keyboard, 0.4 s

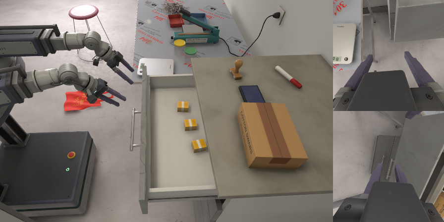R -197 683 633, 61 77 18, 75 -64 18, 32. L -169 694 813, 57 82 3, 5 0 -100, 80. Camera 1486, 0 76 65, 100 -1 0

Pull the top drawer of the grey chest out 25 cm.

R> a5 f2 w7 q1 j1
